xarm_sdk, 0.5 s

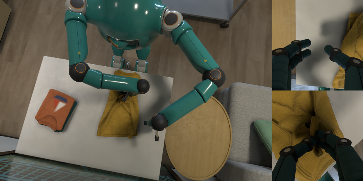R 388 33 51, 0 -47 -88, -40 -81 43, 0, tips 0 -7 145, 12 3 147, -12 5 147. L 548 242 108, -1 1 -100, 9 -100 -1, 26, tips 0 22 145, 12 -21 147, -12 -21 147. Base. Camera 605 156 1179, -20 -4 -98, -17 99 -1
right.set_servo_cartesian([387.5, 33.0, 50.8, 154.1, -11.0, -20.9])
right.set_gripper_position(0)
right.move_thumb(0.0, -7.3, 145.2)
right.move_index(11.5, 3.1, 147.3)
right.move_middle(-11.5, 4.7, 146.8)
left.set_servo_cartesian([547.9, 242.3, 108.2, -179.4, 0.4, 5.4])
left.set_gripper_position(177)
left.move_thumb(0.0, 22.3, 145.4)
left.move_index(11.5, -21.4, 146.7)
left.move_middle(-11.5, -20.8, 146.7)
base.move(0.0, 0.0, 0.0)

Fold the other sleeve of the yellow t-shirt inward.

right.set_servo_cartesian([386.5, 38.0, 44.6, 150.6, -12.1, -20.1])
right.set_gripper_position(1)
right.move_thumb(0.0, 23.4, 124.9)
right.move_index(11.5, -23.1, 131.5)
right.move_middle(-11.5, -19.8, 132.3)
left.set_servo_cartesian([547.9, 242.1, 108.3, -179.4, 0.3, 5.4])
left.set_gripper_position(180)
left.move_thumb(0.0, 21.6, 145.5)
left.move_index(11.5, -21.5, 146.5)
left.move_middle(-11.5, -20.7, 146.7)
base.move(0.0, -0.1, 0.0)
